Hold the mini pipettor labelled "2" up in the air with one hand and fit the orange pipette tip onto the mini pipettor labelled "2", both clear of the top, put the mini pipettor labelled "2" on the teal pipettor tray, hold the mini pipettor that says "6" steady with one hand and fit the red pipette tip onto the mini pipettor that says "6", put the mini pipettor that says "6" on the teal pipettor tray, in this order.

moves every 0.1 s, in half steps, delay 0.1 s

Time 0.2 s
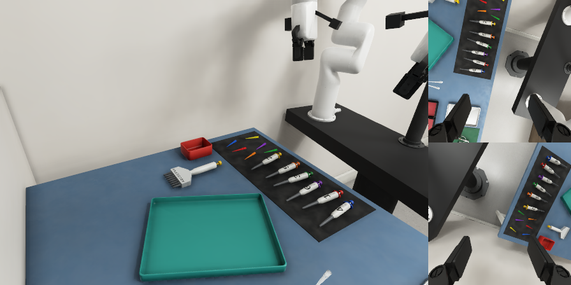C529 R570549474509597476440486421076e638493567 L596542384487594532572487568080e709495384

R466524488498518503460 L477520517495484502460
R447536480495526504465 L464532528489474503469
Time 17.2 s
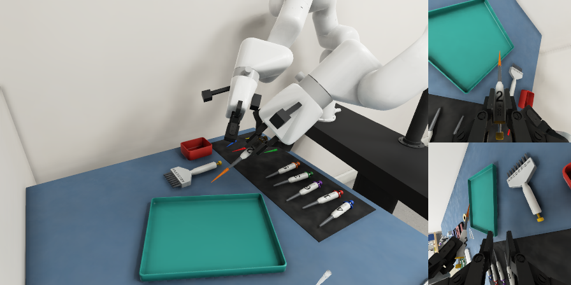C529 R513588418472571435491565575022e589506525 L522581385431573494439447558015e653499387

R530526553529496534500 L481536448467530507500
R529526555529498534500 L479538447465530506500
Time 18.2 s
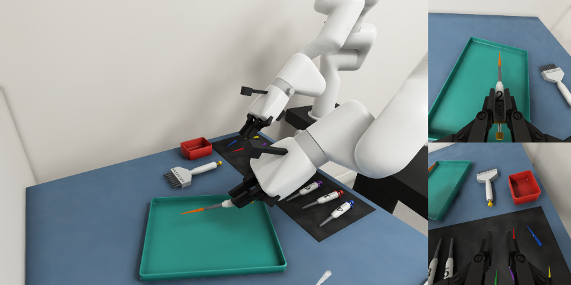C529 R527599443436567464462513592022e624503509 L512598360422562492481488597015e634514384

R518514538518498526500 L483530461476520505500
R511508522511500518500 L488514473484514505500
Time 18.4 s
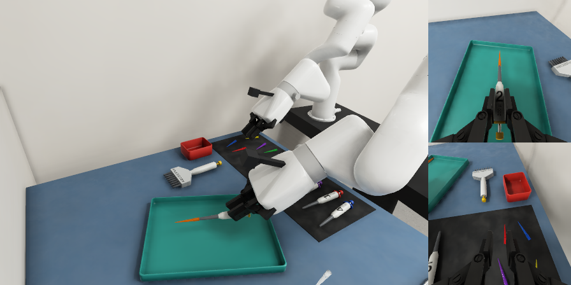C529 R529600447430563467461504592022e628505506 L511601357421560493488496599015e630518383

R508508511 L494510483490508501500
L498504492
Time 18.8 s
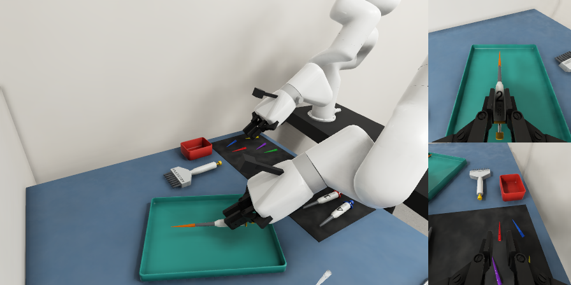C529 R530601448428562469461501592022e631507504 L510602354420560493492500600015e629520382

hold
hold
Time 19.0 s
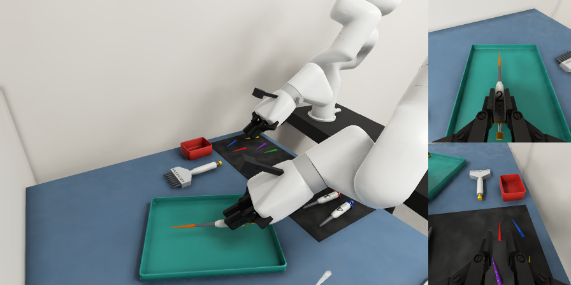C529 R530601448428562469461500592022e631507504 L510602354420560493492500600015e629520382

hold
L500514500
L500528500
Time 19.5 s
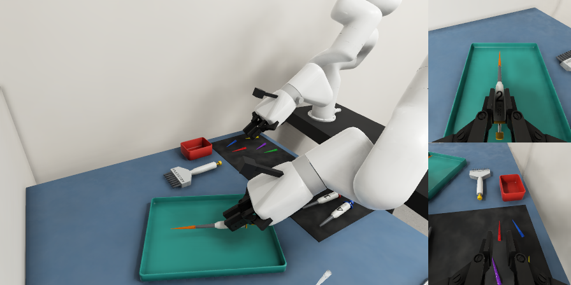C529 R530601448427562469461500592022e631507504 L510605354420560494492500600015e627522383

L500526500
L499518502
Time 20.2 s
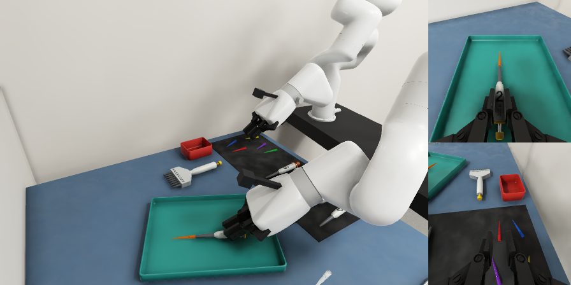C529 R530601448427562469461500592022e631507504 L510610354420559493492500600015e625525384

L500500500
hold
hold
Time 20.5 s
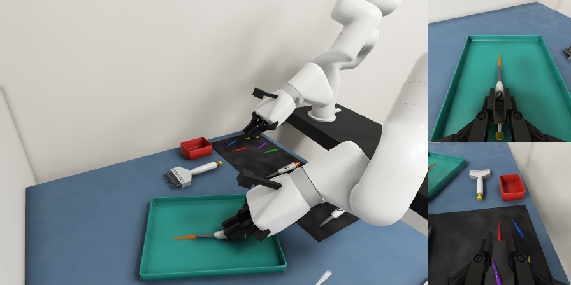C529 R530601448427562469461500592022e631507504 L510610354420559493492500600017e625525384

hold
hold
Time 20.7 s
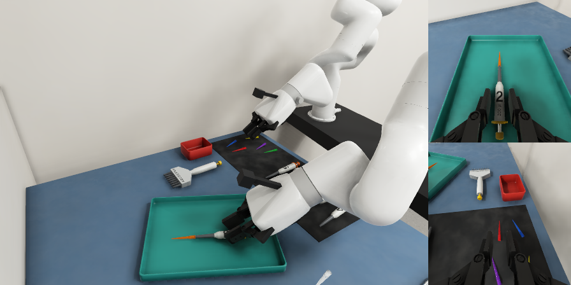C529 R530601448427562469461500592022e631507504 L510610354420559493492500600032e625525384

hold
L504488500
L511472501
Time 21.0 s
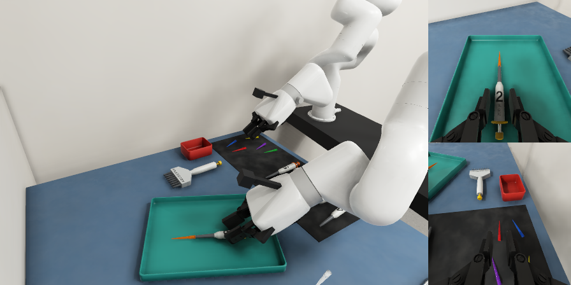C529 R530601448427562469461500592022e631507504 L510610354420559493492500600032e625525384

L526444507500498500500
L542430519500494500500
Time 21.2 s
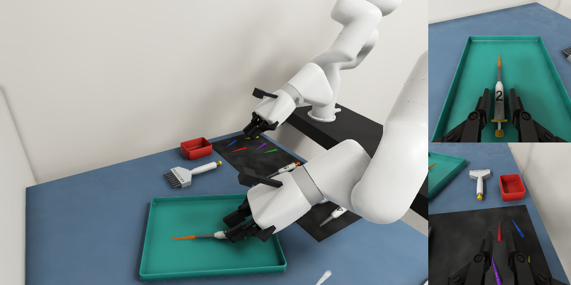C529 R530601448427562469461500592022e631507504 L511607354420559493492500600032e627521385

L567446544501488498500e552428575
L585474566501480498500
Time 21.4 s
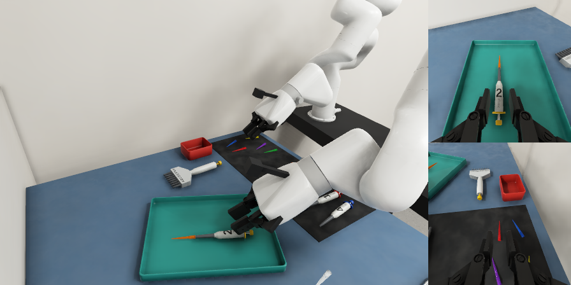C529 R530601448427562469461500592022e631507504 L515600356420559491490500599032e632514390

L597502577500474496500
L600504574498470499500
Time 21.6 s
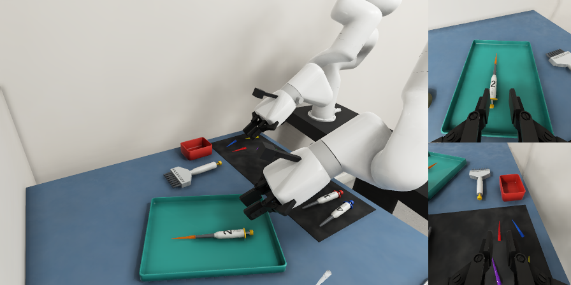C529 R530601448427562469461500592022e631507504 L523599364421560487484499599032e637509401

L601506573498470499500
L602510575498470499500
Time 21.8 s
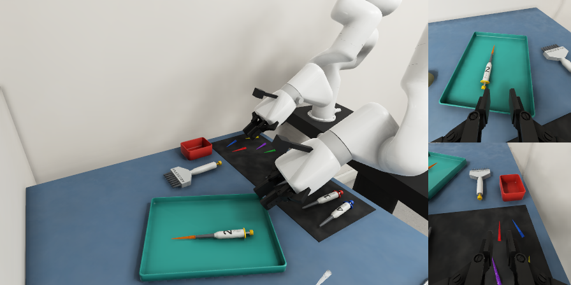C529 R530601448427561469461500592022e632507504 L533599370423560480475499597032e643506412

L600506574498470499500
L602510575498470499500e596508632
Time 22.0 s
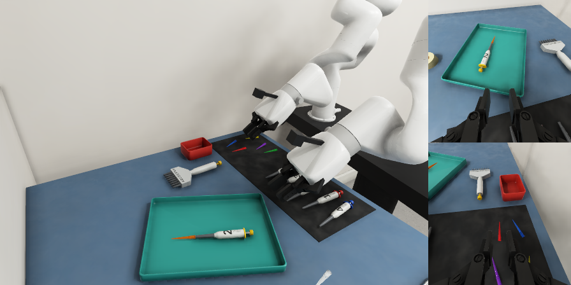C529 R530601448427561469461500592022e632507504 L542599377425561474467499594032e651505422

L600508574498470499500e609522632
L595506572498472499500e622536630
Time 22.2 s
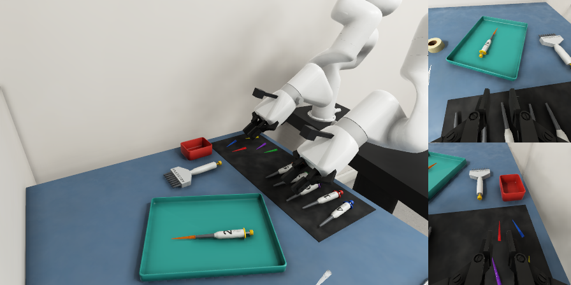C529 R530601448427561469461500592022e632507504 L551600384428561468459499591032e660506433

L578502562498476499500e617542607
L560500545497480501500
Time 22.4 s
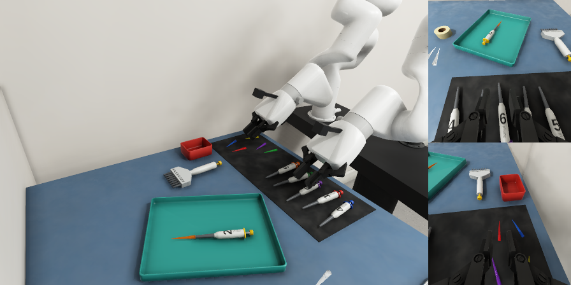C529 R530601448427561469461500592022e632507504 L560601391431562462452500588032e671509443

L536500529
L521500516497492501500
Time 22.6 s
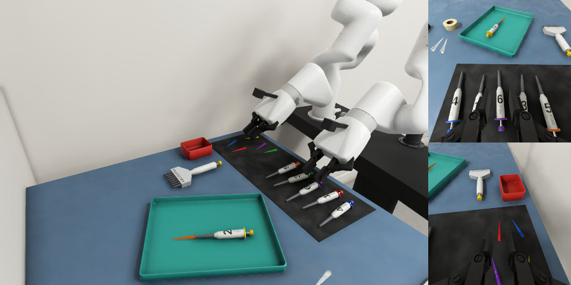C529 R530601448427561469461500592022e632507504 L565601395433562458447500585032e678512448

hold
hold
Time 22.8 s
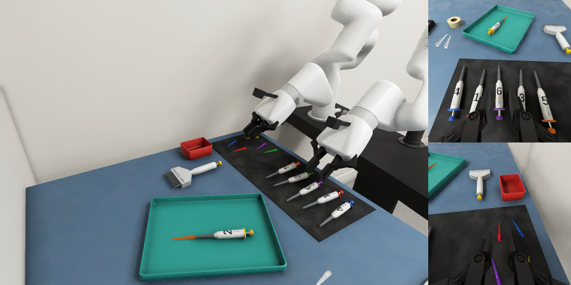C529 R530601448427562469461500592022e631507504 L567601396434561457445500584032e680513450

L498500499500500500500
L500500500
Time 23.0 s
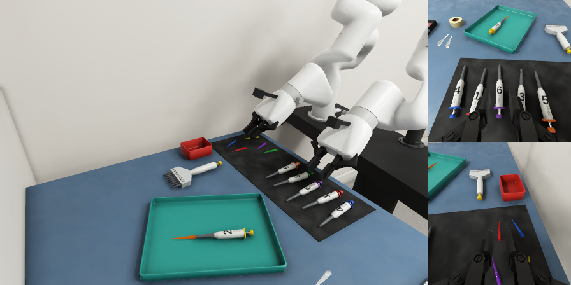C529 R530601448427562469461500592022e631507504 L567601396434561456445500583032e680513450

hold
hold
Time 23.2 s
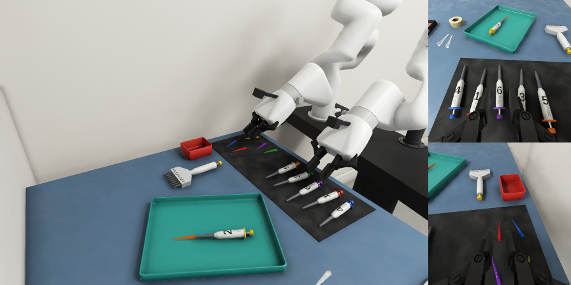C529 R530601448427562469461500592022e631507504 L567601396434561456445500584032e680513450

R495514497 L493512496
R488526493 L487526490
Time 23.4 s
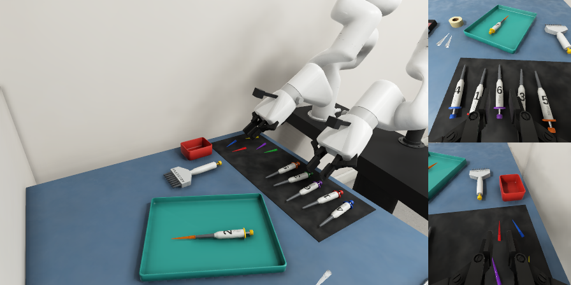C529 R529602448427561469461500592022e631507504 L567601396434561456445500583032e679513450

R480544491 L480542487
R476544489 L480544487
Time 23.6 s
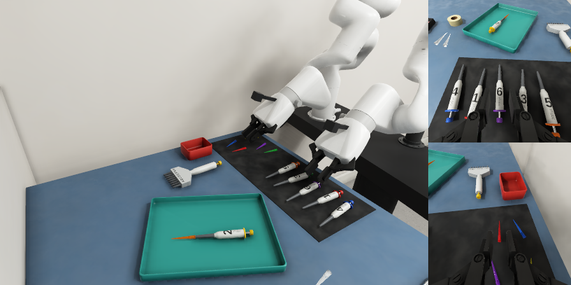C529 R528605447427561469461500592022e629509501 L565605395434561456445500583032e674514450

R482540492 L484538491
R489524496 L490522494
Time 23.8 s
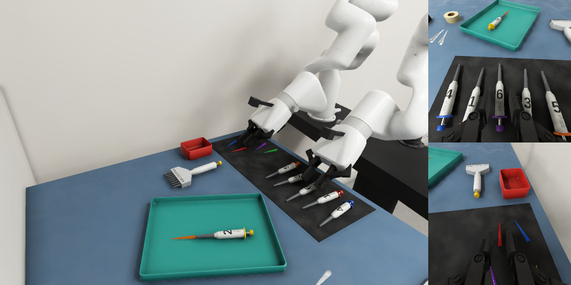C529 R526610447427562470461499592022e626512498 L563609394434561456445500583032e669516450

L497510498
hold
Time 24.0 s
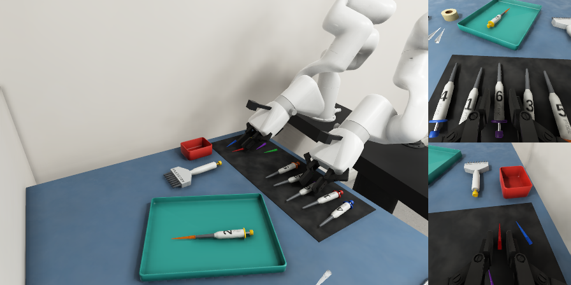C529 R525611446427561469461500592022e625513497 L563610394434561456445500583032e667517450

hold
hold
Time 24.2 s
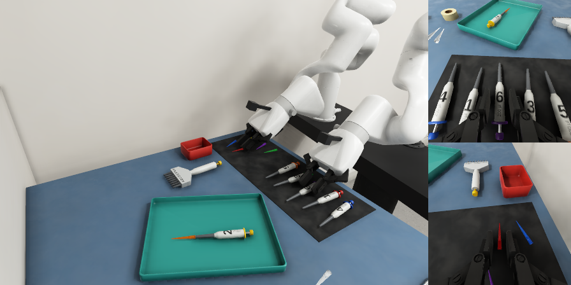C529 R525611446427562469461500592022e625513498 L563610394434561456445500583032e667516450

hold
R500500500500500500478 L500500500500500500468
hold
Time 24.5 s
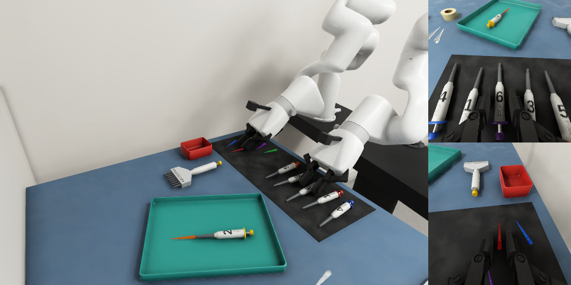C529 R525611446427562469461500592021e624513498 L563610394434561456445500583031e667516450

hold
hold
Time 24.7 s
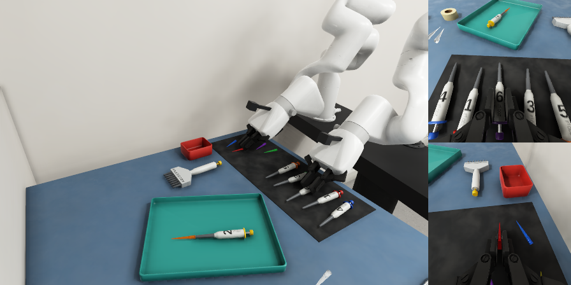C529 R525611446427562469461500592006e624513498 L563610394434561456445500583015e667516450

hold
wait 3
R500486500 L500486500
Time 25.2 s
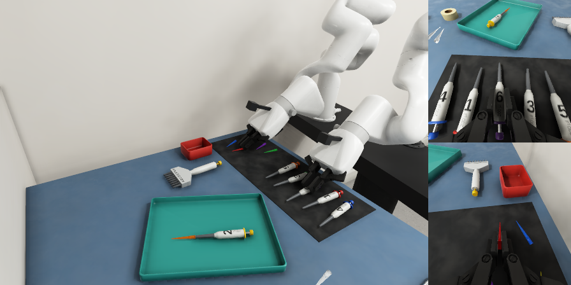C529 R525611446427562469461500592006e625513498 L563610394434561456445500583015e667516450

R501470498498500499500 L499468502502500501500
R498446492490502494500 L495442513511500504500
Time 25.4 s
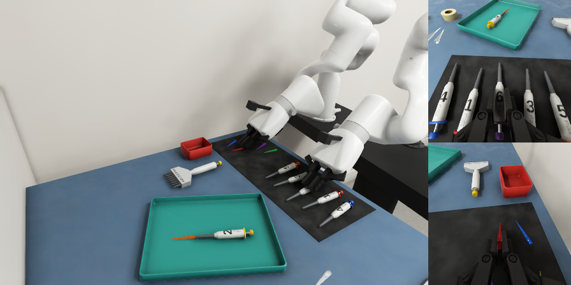C529 R525608446427561469461500592006e625511499 L563608394434561457445500584015e669515449

R496436486480506487500 L491430529522502505500
R490434481470508483500 L486434542535502508500
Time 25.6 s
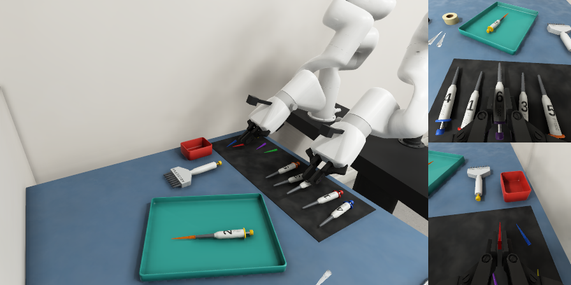C529 R525603445429562466462507592006e625508503 L562602396432562461446494584015e673510445

R493446476465508480500 L485450547541504509500
R491462475463510480500 L483464550544504511500
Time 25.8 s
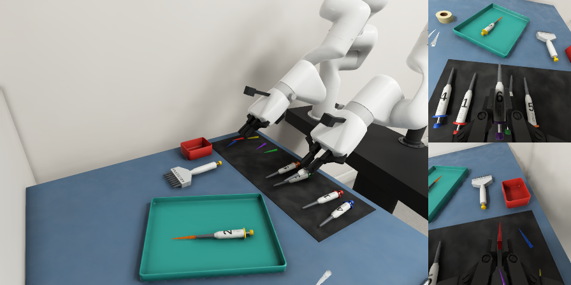C529 R524598443432562462466518592006e621504508 L560596400430565470447482583015e675503437

R492464473462510479500 L484466553543504513500
R492466473462508479500 L483468555543504513500
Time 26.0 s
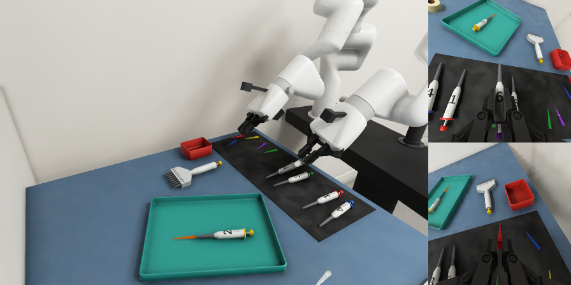C529 R523594441434562457471532590006e617502512 L559593405428566480449468580015e675498427

R491466475462508479500 L482468552543504513500
R491466472462508479500 L482468552544504511500
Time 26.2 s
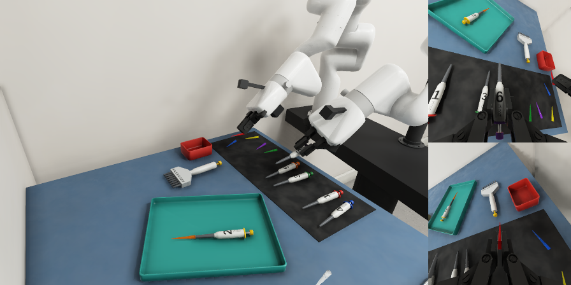C529 R523591438437561451476544586006e613500516 L557591410425565489451456575015e673495418

R492466473462508479500 L482464552546504512500
R492468473462508479500 L481462554545504514500
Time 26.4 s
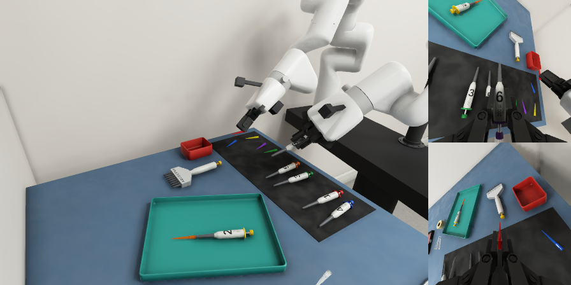C529 R522588436439559446482556581006e610500519 L556588415422563499453444568015e672493410

R496470475460508478500 L483462550543504513500
R501478473462508479500 L488468550542506512500
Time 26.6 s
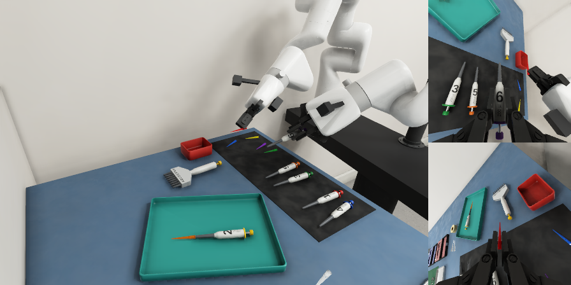C529 R521585433442556441489566574006e606499522 L554584420420559508456433560015e671492406

R507484474462508479500 L488470546538506510500
R516494475465506480500 L492478539532506509500
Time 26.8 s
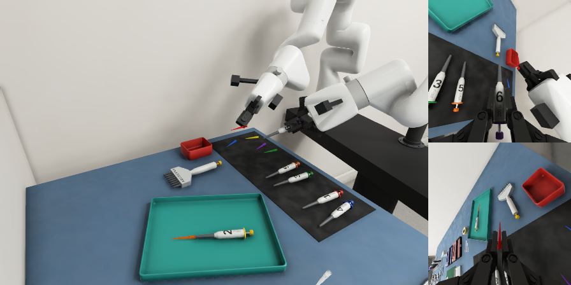C529 R522583431444552436495575565006e603500523 L553581424418554516460424551015e670493406

R519502483470506483500 L491482532526504507500
R518504487477504487500 L495490520519504504500
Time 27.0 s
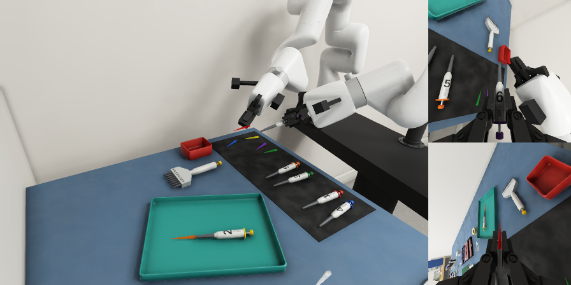C529 R523583429445549432501582558006e601501523 L552579427417551522462419545015e668493406

R515506490483504490500 L496492516512502502500
R508502493488504493500 L498496508506502501500
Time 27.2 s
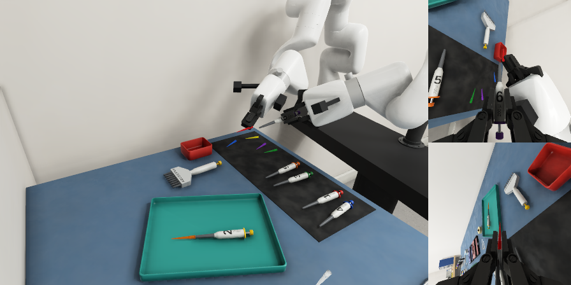C529 R525584428446546430505585552006e600502523 L551578428416549525463416541015e667494407

R507502495493502496500
L500500500502500501500
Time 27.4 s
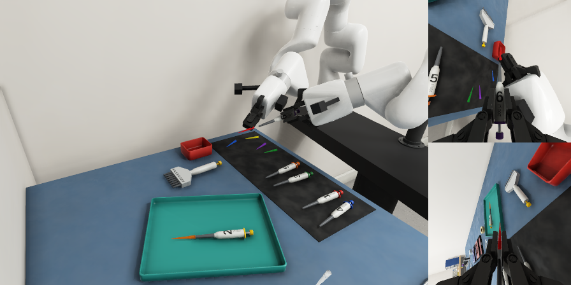C529 R525584428446545429507586550006e599502522 L551578429416548526464416541015e667494407

R503502499498500499500 L500498500
R501502498
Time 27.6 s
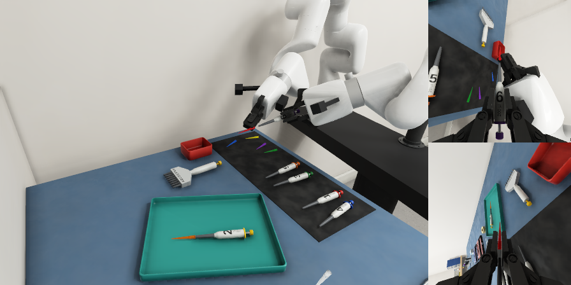C529 R526584428446545429507587549006e599502522 L551578429416548526464416540015e666494407

hold
L500500500
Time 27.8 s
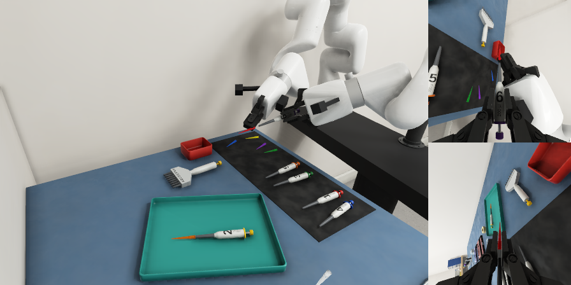C529 R526584428446545429507587549006e599502522 L551578429416548526464416540015e666494407

hold
hold
R505496503499496502500
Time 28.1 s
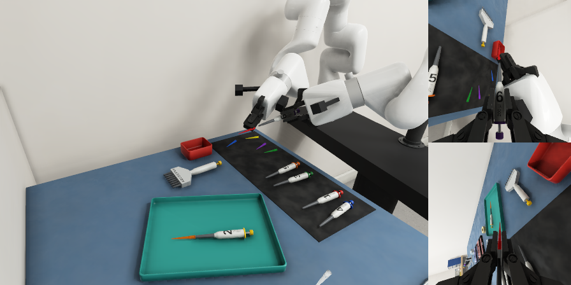C529 R526584428446545429507587549006e599502522 L551578429416548526464416540015e666494407

R510494503499494502500
R510494506497494501500
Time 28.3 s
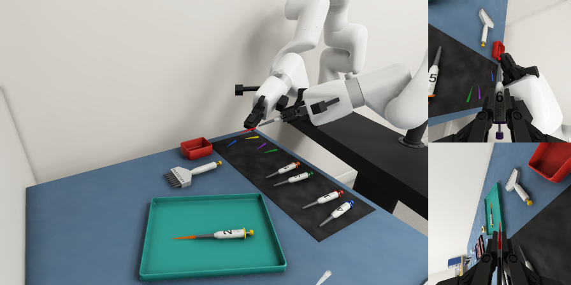C529 R526584428447544428506587549006e599502523 L551578429416548526464416540015e666494407

R510498503497494501500
R507498504
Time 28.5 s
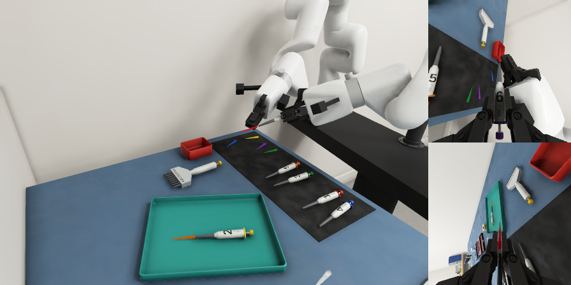C529 R528583428448544427505587548006e599502524 L551578429416548526464416540015e666494407

R506498501
R508496502
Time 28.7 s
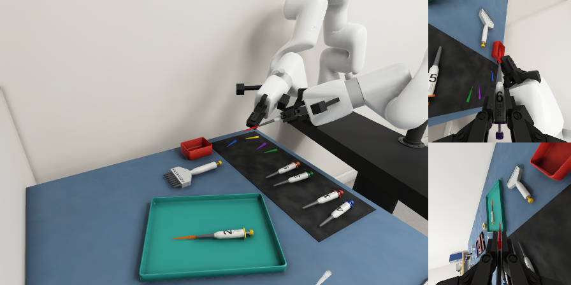C529 R528583428449543426504588548006e599502524 L551578429416548526464416540015e666494407

R510498503
R511496504
